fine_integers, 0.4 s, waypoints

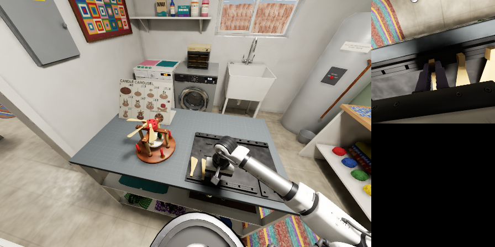R 545 -61 863, -3 1 -100, 0 100 1, 11. Base. Camera 252 18 1441, 73 16 -66, 21 -98 0
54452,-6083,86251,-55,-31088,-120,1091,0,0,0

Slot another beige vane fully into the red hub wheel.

54672,-5627,90272,-335,-31093,-147,0,2,-1,0
